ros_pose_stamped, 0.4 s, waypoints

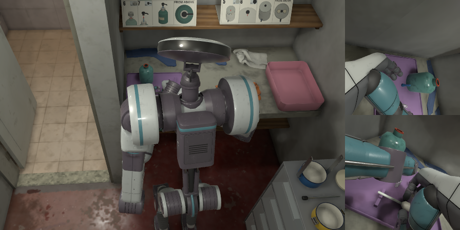R 558 14 14, 9 4 -100, 99 -15 8, 13, tips 24 34 133, 26 82 135, 9 54 93. L 542 126 106, 79 -59 -18, -40 -71 58, 108, tips 21 6 153, 30 -122 155, 6 -122 154. Base. Camera -676 232 1480, 59 -13 -80, -16 -99 4
right_pose: {position: {x: 0.5581, y: 0.0140, z: 0.0142}, orientation: {x: 0.755, y: 0.654, z: 0.046, w: 0.013}}
right_gripper: {position: 0.0134}
right_thumb: {thumb_x: 0.0241, thumb_y: 0.0344, thumb_z: 0.1335}
right_index: {index_x: 0.0258, index_y: 0.0824, index_z: 0.1350}
right_middle: {middle_x: 0.0086, middle_y: 0.0542, middle_z: 0.0928}
left_pose: {position: {x: 0.5423, y: 0.1263, z: 0.1058}, orientation: {x: 0.768, y: -0.004, z: 0.514, w: 0.382}}
left_gripper: {position: 0.1078}
left_thumb: {thumb_x: 0.0215, thumb_y: 0.0061, thumb_z: 0.1532}
left_index: {index_x: 0.0298, index_y: -0.1222, index_z: 0.1548}
left_middle: {middle_x: 0.0059, middle_y: -0.1221, middle_z: 0.1544}
base: {forward: 0.0000, left: 0.0000, turn_left: 0.000}

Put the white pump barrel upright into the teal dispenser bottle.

right_pose: {position: {x: 0.5562, y: -0.0030, z: 0.0150}, orientation: {x: 0.757, y: 0.652, z: 0.025, w: 0.031}}
right_gripper: {position: 0.0130}
right_thumb: {thumb_x: 0.0240, thumb_y: 0.0347, thumb_z: 0.1331}
right_middle: {middle_x: 0.0086, middle_y: 0.0542, middle_z: 0.0936}
left_pose: {position: {x: 0.5424, y: 0.1263, z: 0.1056}, orientation: {x: 0.768, y: -0.004, z: 0.514, w: 0.382}}
left_gripper: {position: 0.1075}
left_thumb: {thumb_x: 0.0217, thumb_y: 0.0059, thumb_z: 0.1530}
left_index: {index_x: 0.0298, index_y: -0.1223, index_z: 0.1548}
left_middle: {middle_x: 0.0059, middle_y: -0.1224, middle_z: 0.1539}
base: {forward: 0.0000, left: 0.0001, turn_left: 0.000}
